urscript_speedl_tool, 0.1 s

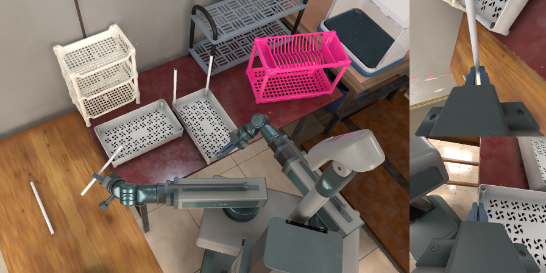R 188 1421 762, -63 71 -31, -50 -6 87, 2. L -306 1390 629, -62 58 52, 64 76 -9, 10. Camera 2214, 8 85 51, 100 -9 0

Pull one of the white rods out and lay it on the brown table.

speedl(in_tool([0.000, 0.000, 0.000, 0.00, 0.00, 0.00]), a=5) # right
rq_move(254) # right
speedl(in_tool([-0.165, 0.019, 0.020, -0.17, -0.69, 0.04]), a=5) # left
rq_move(255) # left
